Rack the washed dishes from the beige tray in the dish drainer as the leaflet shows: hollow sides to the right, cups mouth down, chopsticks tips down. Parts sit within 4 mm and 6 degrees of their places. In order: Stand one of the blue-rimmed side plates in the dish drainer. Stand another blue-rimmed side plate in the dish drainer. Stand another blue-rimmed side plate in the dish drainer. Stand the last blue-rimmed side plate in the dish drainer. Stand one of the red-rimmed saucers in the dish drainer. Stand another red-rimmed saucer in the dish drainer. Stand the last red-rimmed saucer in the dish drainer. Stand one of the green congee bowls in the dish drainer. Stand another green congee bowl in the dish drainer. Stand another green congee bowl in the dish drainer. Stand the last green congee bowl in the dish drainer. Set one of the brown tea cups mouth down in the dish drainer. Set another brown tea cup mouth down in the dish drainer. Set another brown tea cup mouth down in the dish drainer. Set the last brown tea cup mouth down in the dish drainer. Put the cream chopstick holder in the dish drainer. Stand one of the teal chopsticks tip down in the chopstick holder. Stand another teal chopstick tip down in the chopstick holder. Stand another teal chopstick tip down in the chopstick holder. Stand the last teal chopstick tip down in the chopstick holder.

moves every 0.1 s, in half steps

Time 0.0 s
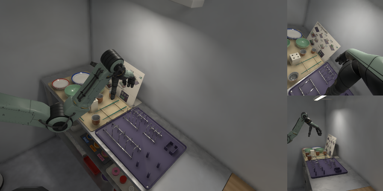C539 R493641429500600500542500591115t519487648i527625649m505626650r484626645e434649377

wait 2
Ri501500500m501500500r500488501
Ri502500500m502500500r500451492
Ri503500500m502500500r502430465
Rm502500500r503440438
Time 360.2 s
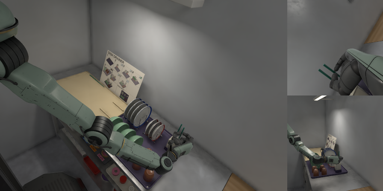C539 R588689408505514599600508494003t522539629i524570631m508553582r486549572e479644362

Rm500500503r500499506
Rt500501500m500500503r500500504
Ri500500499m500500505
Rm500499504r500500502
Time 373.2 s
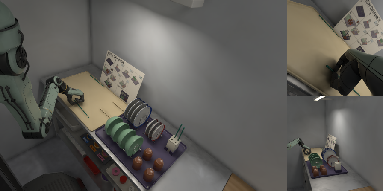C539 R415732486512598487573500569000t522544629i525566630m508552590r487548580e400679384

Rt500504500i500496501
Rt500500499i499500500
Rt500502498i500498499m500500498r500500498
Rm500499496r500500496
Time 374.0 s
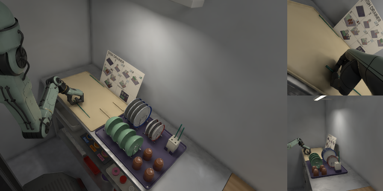C539 R415732486512598487573500569000t522544629i526565630m508552584r487549574e400679384

R500482500m500500497r500501497
R500462500
R500444500t500503499m500501498r500501498
R504434497500502500500
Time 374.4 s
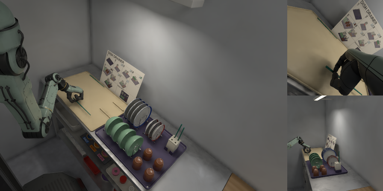C539 R414724486512599488573500569000t522545629i526565631m508552581r487550571e400679384

R512428497503504499500
R535422492509506500500
R555418486513510500500
R567420478516514499500
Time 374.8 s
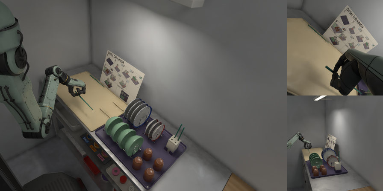C539 R422707484511599494576495565000t522545629i525565631m508553580r487550571e401679383

R574422475521516499500
R579426473521518497500
R582430472521518497500
R584432471523518498500
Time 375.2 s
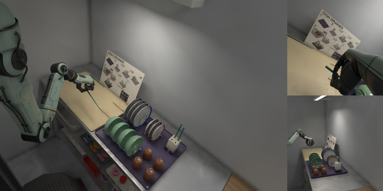C539 R439690479512599509583485553000t522545629i525565631m508553580r487550571e403680379

R585436469523518498500
R587440465524520496500
R589446464524520496500
R591450461524520496500
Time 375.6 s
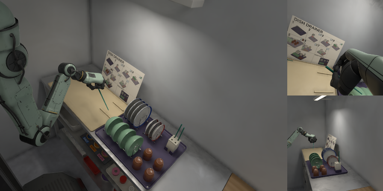C539 R459676472515596525590476537000t522545629i525565631m508553580r487550571e403680376

R592454459526520497500
R593460457526522497500
R594464455526522497500
R594470453529522496500
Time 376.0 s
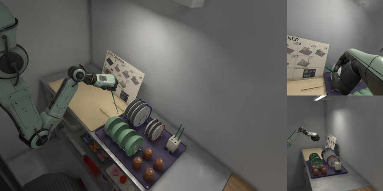C539 R480667463521589540594470517000t522545629i525565631m508553580r487550571e404680374

R595474452529522496500
R596480450528522497500
R597482448529524496500
R596488445529524496500
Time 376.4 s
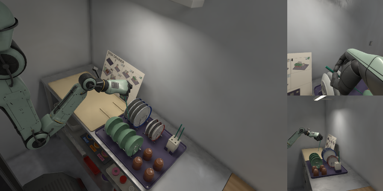C539 R501661452531578554594467495000t522545629i525565631m508553580r487550571e404680373

R594492445530524496500
R593496442530524496500
R593498442529524498500
R592500439529526498500
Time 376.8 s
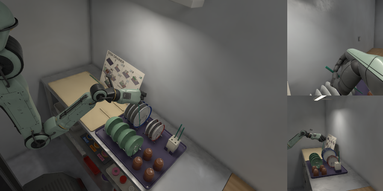C539 R523659440541564565591470472000t522545629i525565631m508553580r487550571e407680374

R592502439530526496500
R590504438530526496500
R588504435530526496500
R586506434530526496500
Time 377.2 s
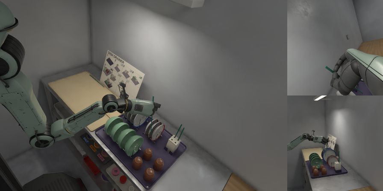C539 R543658426555547569583478449000t522545629i525565631m508553580r487550571e413679375

R586506434530526496500
R581506434531526499500
R576504436529524498500
R562502447525520498500
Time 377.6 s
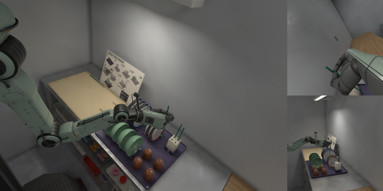C539 R562658411568530567572491431000t522545629i525565631m508553580r487550571e422678376

R548502458521518499500
R544500458518518499500
R544498458518516499500
R539498463516514499500
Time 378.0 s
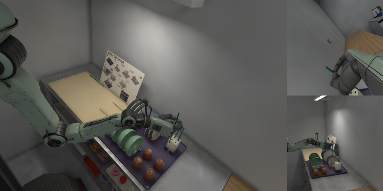C539 R573657401576520562563501423000t522545629i525565631m508553580r487550571e429676376

R529498471513512500500
R513498486t501502499i500497498
Rm500500501r500500501
hold
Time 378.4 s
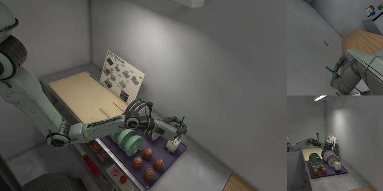C539 R577657397579516559559506420000t522544629i525565630m508553580r487550571e432676376

Ri500498499m500500502r500500502
R501500503
R506504516
R511508529
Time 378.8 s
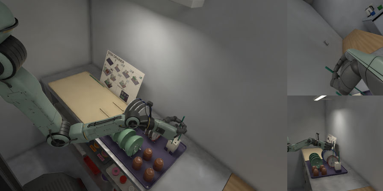C539 R577657399579516559559506420000t522544629i525565630m508553582r487550573e432675376

R512508536
R512508536
R511508534
R509506528
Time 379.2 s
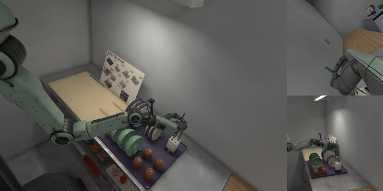C539 R580659406579516559559506420000t522544629i525565630m508553582r487550573e435674379

R503504517
hold
hold
hold
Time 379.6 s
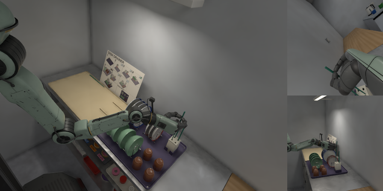C539 R580660409579516559559506420000t522544629i525565630m508553582r487550573e436674379

hold
R506500507
R508500512
R504500511
